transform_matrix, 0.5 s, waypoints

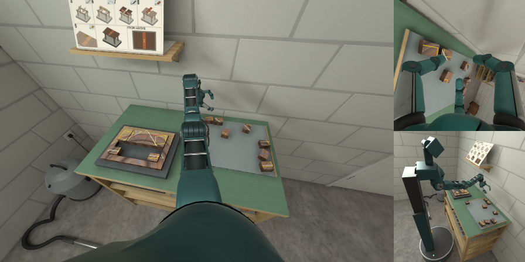R 759 72 184, 45 -60 -66, -14 -78 61, 63, tips 0 -40 153, 34 20 152, -34 20 153. Base. Camera 107 16 682, 64 13 -76, 20 -98 0
matrix: 0.881 -0.144 0.451 0.759 0.178 -0.783 -0.596 0.072 0.439 0.606 -0.664 0.184; gripper: 0.063; thumb: 0.000 -0.040 0.153; index: 0.034 0.020 0.152; middle: -0.034 0.020 0.153
base: 0.000 0.000 0.000

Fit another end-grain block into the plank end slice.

matrix: 0.656 -0.704 0.273 0.781 -0.524 -0.685 -0.507 -0.007 0.544 0.190 -0.818 0.206; index: 0.035 0.019 0.152; middle: -0.033 0.019 0.153
